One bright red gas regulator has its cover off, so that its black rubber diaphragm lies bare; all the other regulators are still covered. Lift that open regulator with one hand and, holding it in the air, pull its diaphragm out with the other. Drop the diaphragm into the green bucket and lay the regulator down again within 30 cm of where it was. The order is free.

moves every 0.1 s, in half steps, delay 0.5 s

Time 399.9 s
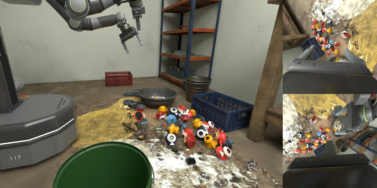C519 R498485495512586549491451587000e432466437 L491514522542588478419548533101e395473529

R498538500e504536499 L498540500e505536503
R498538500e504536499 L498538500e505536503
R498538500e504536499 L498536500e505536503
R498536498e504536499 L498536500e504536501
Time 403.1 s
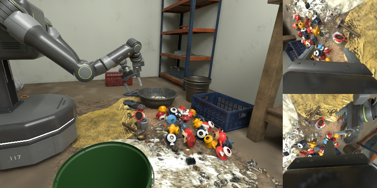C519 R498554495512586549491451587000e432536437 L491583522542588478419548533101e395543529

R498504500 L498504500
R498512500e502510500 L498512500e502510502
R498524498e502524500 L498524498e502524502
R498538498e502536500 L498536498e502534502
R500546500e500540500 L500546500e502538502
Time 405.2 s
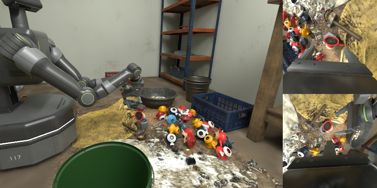C519 R498587495512586549491451587000e432569437 L490616522542588478419548533101e395576529

L498500500
hold
L500500498500500500497
L505510493
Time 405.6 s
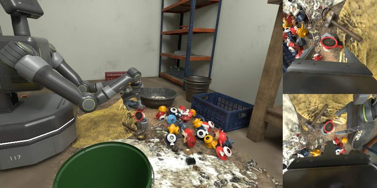C519 R498593495512586549491451587000e433576437 L491622521542588478418548533101e395583529

L510524486500500498500
L513534481500500498496
L517538479500500498500
L517534483
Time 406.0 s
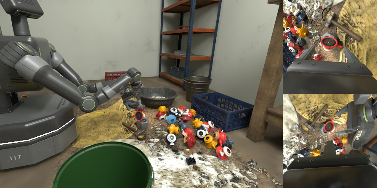C519 R498593495512586549491451587000e432576437 L491621522542588478419548533101e395583529

L514530489
L513530492
L515528491
L515526493500500498497
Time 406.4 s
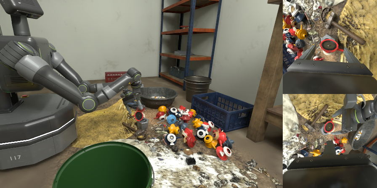C519 R498593495512586549491451587000e432576437 L493626519543588477419548533097e396582528

L511522494
L506512497500500500500
L502502498
hold
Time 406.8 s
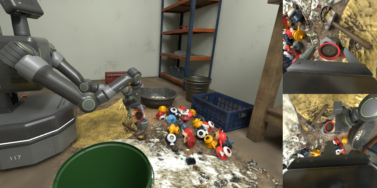C519 R498593495512586549491451587000e432576437 L496634516543587478419548533097e400578527

L498498500500500500460
L498498500500500500460
L498498500500500500460
L498498500500500500490
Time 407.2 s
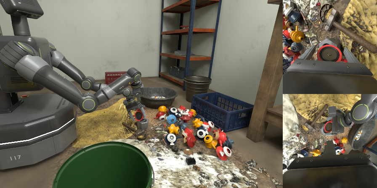C519 R498593495512586549491451587000e432576437 L499639514543587477419549533094e404574527

L498498500500500500490
L498498500500500500490
hold
hold
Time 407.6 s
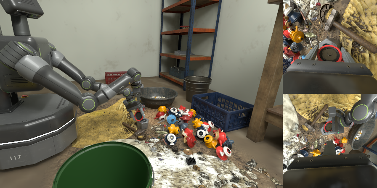C519 R498593495512586549491451587000e432576437 L499639514543587477419549533077e404573527

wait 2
L498478500
L498456500
L500438498
L497434496496500501500
L493446483481496507500
L485468470466490514500
L480484465456486518500
L480490465453484521500
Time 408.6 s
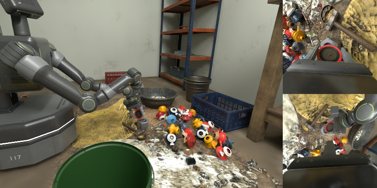C519 R498593495512586549491451587000e432576437 L499636515543587477419549533076e403575527

L482492465451484523500
R498498502 L484492468451482523500
R494504513 L486492476453480523500
R490510526 L488492480453480523500
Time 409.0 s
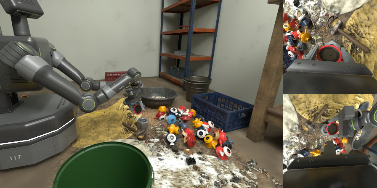C519 R498593495512586549491451587000e432576437 L497624511539586467415548523076e402575528

R487518541 L491492485453480523500
R484524556 L494490489455480522500
R481526562 L499486494459482520500
R480528560 L502482500464482517500
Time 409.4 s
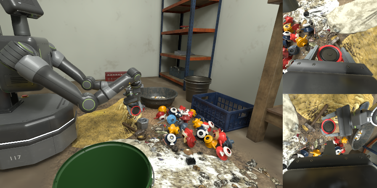C519 R498593495512586549491451587000e432576437 L494623504532577444407538499076e403574532

R485532543 L500484502474486513500
R490534526 L498488500483492507500
R494532511502500502500 L498492500491496504500
R496524503 L498496500
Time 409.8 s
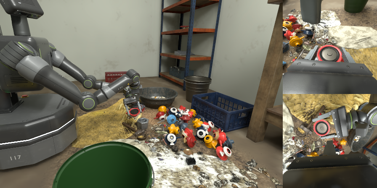C519 R496596502512586549491451587000e429576444 L491622500530558425405516474076e404573536

R498512498500500500500
R498502500
hold
hold
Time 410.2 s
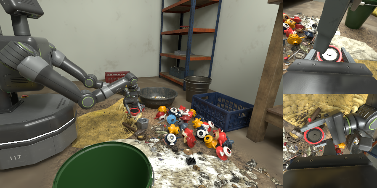C519 R492605514512586549491451587000e425576450 L492619500534542416408496461076e405572538

hold
hold
hold
R502496500
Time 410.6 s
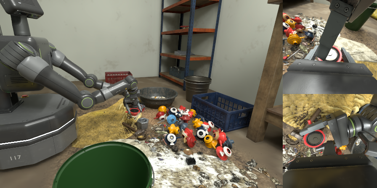C519 R492608514511586550491451587000e424577450 L492619500534541415408495461076e405571538

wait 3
R498510498506500501500
R498524500513500502500
R498530500514502501500
R498526500514502501500
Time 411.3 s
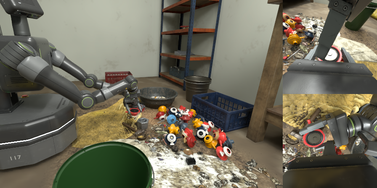C519 R492608515511586550491451587000e425577450 L492619500534541415408495461076e405571538

R498522498
R500514498504500501500
R500508498
R499506494
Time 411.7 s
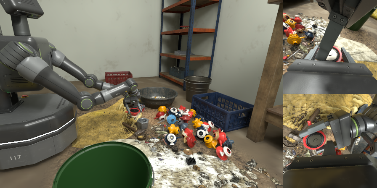C519 R492612515511583555492446584000e424578449 L492619500534541415408495461076e405571538

R501504492
R500502490
R502502487
R501502486496500499500
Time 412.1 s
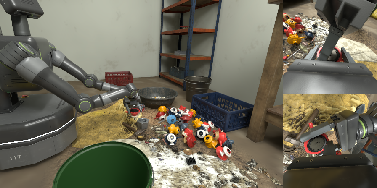C519 R492616515510580559493441580000e423580446 L492619500534541415408495461076e405571538

R503502481
R502502477
R502504479494502499500
hold
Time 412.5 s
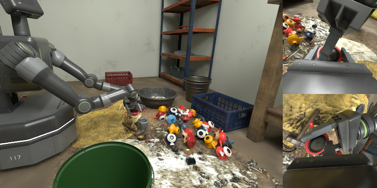C519 R492617514510579560493440580000e423581445 L492619499534541415408495461076e405571538

hold
R504502479489500498500
R505500471485500497500
R507500468483500495500
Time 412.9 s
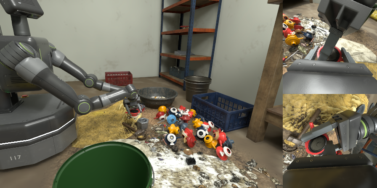C519 R491616512510579560493440580000e422582444 L492619498533540415408494462076e405571537

R507500468483500495500
R507500470483500495500
R505498473483500497500
R506498475486500499500
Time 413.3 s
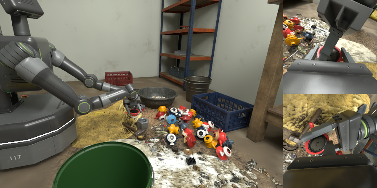C519 R491617512510580559493442581000e422582445 L492619497533540414408494462076e405571537

R506498475486500499500
R506498475486500499500
R506498475487500498500
R499496494492500499500
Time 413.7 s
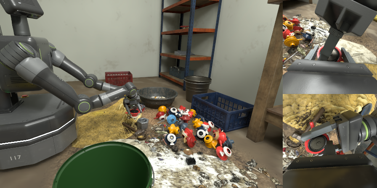C519 R492616510512584553491447585000e422581446 L492619496533539414408494462076e406571536

R498496500494500499500
R498496500494500499500
hold
R500496502496500499500
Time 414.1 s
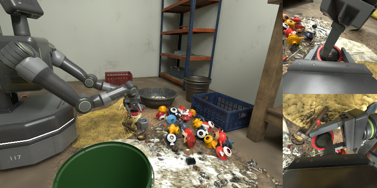C519 R493616507513587547490454588000e423581446 L492619500534541415408495461076e405571538

R500496500494498499500
R500496500492498499500
R500498500491500497500
R498496500493500497500
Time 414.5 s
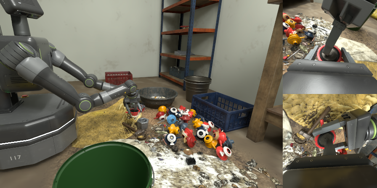C519 R492616507513589544490457590000e423580447 L492619500534541415408495461076e405571538

R498496500494500499500
R500496500492500499500
R500498500494500499500
hold
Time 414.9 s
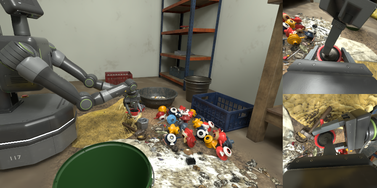C519 R493615507514591539489462592000e423579449 L492619500534541415408495461076e405571538

R500498500498500500500
hold
hold
hold
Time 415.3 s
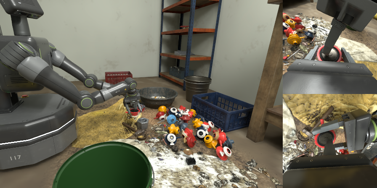C519 R492615507515593534489467594000e423578451 L492619500534541415408495461076e405571538

hold
R497498507506500499500
R497496517514500501500
R494494525519502503500
R495494527521502502500
R494494525519500503500
